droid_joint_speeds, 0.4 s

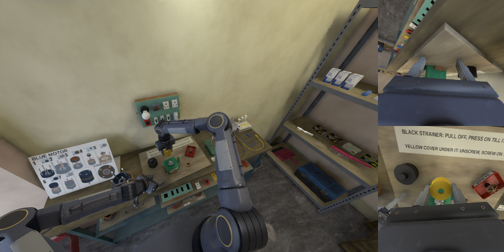R joints 11 65 39 75 -61 69 -147, 570 -96 810, 1 0 -100, 21 -98 0, 50. L joints 39 80 49 119 -141 37 53, 453 12 737, 42 -53 -74, 78 62 0, 76. Torso joints 478. Base. Camera 49 -32 1498, 68 -29 -67, -39 -92 0

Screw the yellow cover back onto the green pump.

[0.16, -0.24, 0.08, 0.64, -0.07, -0.16, 0.07, 0.64, 0.00, 0.00, 0.00, 0.00, 0.00, 0.00, 0.00, 0.31, 0.000, 0.000, 0.000, 0.000]
